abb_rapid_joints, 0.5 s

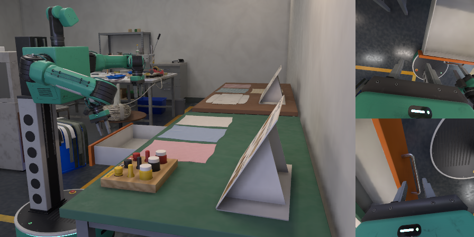R joints 76 4 -115 129 -131 92 43, 294 27 765, 30 0 -96, -96 1 -30, 41. L joints 82 75 -80 138 90 -93 61, 384 313 940, 0 -1 -100, -3 -100 1, 59. Torso joints 585. Base. Camera 1205 -1611 1250, -28 94 -22, 96 28 -2
T_ROB_R: MoveAbsJ [75.9,3.7,-115.1,129.3,-130.7,91.6,43.1], vmax, fine, tool0;
T_ROB_R: g_MoveTo 41.5;
T_ROB_L: MoveAbsJ [82.0,74.9,-80.1,137.6,90.2,-92.7,60.6], vmax, fine, tool0;
T_ROB_L: g_MoveTo 59.4;
Set_torso [584.6];
Set_base [0.0,0.0,0.0];

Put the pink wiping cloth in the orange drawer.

T_ROB_R: MoveAbsJ [81.0,14.4,-103.1,129.4,-108.8,85.0,27.9], vmax, fine, tool0;
T_ROB_R: g_MoveTo 47.4;
T_ROB_L: MoveAbsJ [81.8,64.2,-80.2,131.0,88.8,-93.9,49.4], vmax, fine, tool0;
T_ROB_L: g_MoveTo 58.0;
Set_base [-0.1,0.1,0.0];
